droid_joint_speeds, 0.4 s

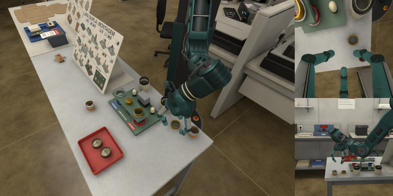R joints -17 28 87 -43 -109 -107, 527 59 89, 0 0 -100, -29 96 0, 57, tips 0 -37 152, 32 18 152, -31 18 152. Torso joints 730. Base. Camera 890 74 588, -65 -23 -73, -35 94 1

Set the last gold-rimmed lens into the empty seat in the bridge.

[0.01, 0.02, -0.05, 0.01, 0.02, 0.01, 0.62, 0.000, 0.000, 0.000, 0.000, 0.000, 0.000, 0.000, 0.000, 0.000, 0.000, -0.125, 0.000, -0.009]
